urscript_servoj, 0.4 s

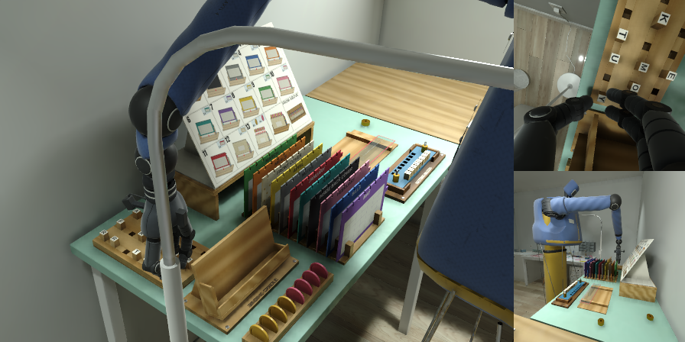R joints 97 -12 -122 90 -56 7 -96, 621 272 66, 0 0 -100, 31 -95 0, 19, tips 0 -22 176, 15 20 178, -15 20 178. Torso joints 822. Base. Camera -74 765 856, 56 -61 -56, -74 -67 0
servoj([1.7011, -0.2040, -2.1377, 1.5745, -0.9770, 0.1226, -1.6781])
rq_move(222)
set_thumb([0.000, -0.022, 0.176])
set_index([0.015, 0.020, 0.178])
set_middle([-0.015, 0.020, 0.178])
set_torso([0.822])
set_base([0.000, 0.000, 0.0000])

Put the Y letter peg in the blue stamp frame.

servoj([1.7012, -0.2017, -2.1376, 1.5789, -0.9767, 0.1204, -1.6760])
rq_move(223)
set_index([0.015, 0.020, 0.177])
set_base([0.000, 0.000, -0.0002])
